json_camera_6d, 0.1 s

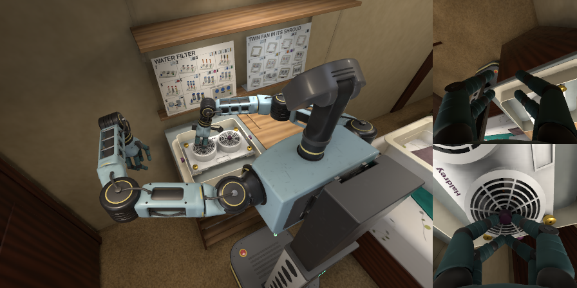R -81 0 1007, -21 69 69, 2 71 -70, 16, tips 18 -15 131, 19 17 131, -19 6 127, -19 -5 127. L -307 80 853, 23 69 69, 8 -72 69, 32, tips 19 24 131, 19 -24 131, -19 -24 131, -19 24 131. Base. Camera 828, -6 -69 -72
{"right": {"position": [-0.081, 0.000, 1.007], "rotation": [0.978, 0.132, 0.163, 0.021, 0.712, -0.701], "gripper": 0.016, "thumb": [0.018, -0.015, 0.131], "index": [0.019, 0.017, 0.131], "middle": [-0.019, 0.006, 0.127], "ring": [-0.019, -0.005, 0.127]}, "left": {"position": [-0.307, 0.080, 0.853], "rotation": [-0.970, 0.103, 0.220, 0.079, -0.721, 0.689], "gripper": 0.032, "thumb": [0.019, 0.024, 0.131], "index": [0.019, -0.024, 0.131], "middle": [-0.019, -0.024, 0.131], "ring": [-0.019, 0.024, 0.131]}, "base": [0.000, 0.000, 0.000]}

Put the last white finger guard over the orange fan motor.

{"right": {"position": [-0.081, -0.002, 1.005], "rotation": [0.978, 0.143, 0.151, 0.003, 0.713, -0.701], "gripper": 0.017, "thumb": [0.018, -0.017, 0.131], "index": [0.019, 0.019, 0.131], "middle": [-0.019, 0.009, 0.127], "ring": [-0.019, -0.008, 0.127]}, "left": {"position": [-0.307, 0.080, 0.853], "rotation": [-0.970, 0.103, 0.219, 0.079, -0.721, 0.689], "gripper": 0.032, "thumb": [0.019, 0.024, 0.131], "index": [0.019, -0.024, 0.131], "middle": [-0.019, -0.024, 0.130], "ring": [-0.019, 0.024, 0.131]}, "base": [0.000, 0.000, 0.000]}
